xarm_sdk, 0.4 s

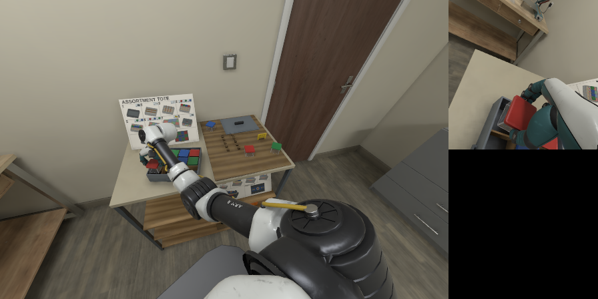R 652 -97 95, 1 2 -100, 72 69 2, 48, tips 15 15 125, 24 77 126, 7 78 126, -10 40 63, -22 39 57. Base. Head -40 43. Camera 63 -55 661, 55 -46 -69, -64 -77 1
arm.set_servo_cartesian([651.6, -97.4, 95.5, 179.1, -0.4, 133.8])
arm.set_gripper_position(423)
arm.move_thumb(14.7, 14.9, 124.7)
arm.move_index(24.0, 77.1, 125.9)
arm.move_middle(6.7, 78.2, 125.5)
arm.move_ring(-9.9, 40.5, 63.4)
arm.move_little(-21.5, 39.1, 57.2)
base.move(0.0, 0.0, 0.0)
head.move(-39.5, 43.2)

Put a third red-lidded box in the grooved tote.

arm.set_servo_cartesian([649.4, -96.9, 74.3, 179.3, 2.0, 133.7])
arm.set_gripper_position(392)
arm.move_thumb(15.0, 17.4, 124.6)
arm.move_index(23.2, 74.6, 125.2)
arm.move_middle(6.7, 77.8, 125.5)
arm.move_ring(-10.1, 40.0, 63.6)
arm.move_little(-21.5, 39.1, 57.5)
